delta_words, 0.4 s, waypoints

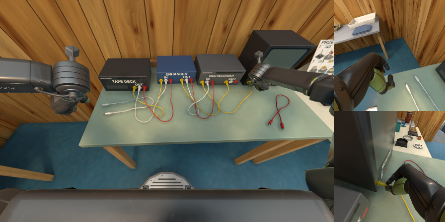R 514 469 542, 2 86 51, 100 0 -4, 0, tips 12 38 125, 16 53 126, 6 44 68, -10 41 61, -22 40 55. L -338 347 292, -7 91 40, 98 0 19, 7, tips 17 -31 106, 18 -63 108, 6 -44 74, -10 -40 66, -22 -39 60. Base. Head 0 54. Camera 1328, 0 81 59, 100 0 0

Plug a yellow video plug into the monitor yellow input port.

R left 1 near 1 tipaway 0 open 1t504512496i502489497m500500499r500500500l500500500 L right 1 down 1 away 3 tipaway 0 close 1t500499500i500500499m500500500r500500500l500500500 B500500501 E499500
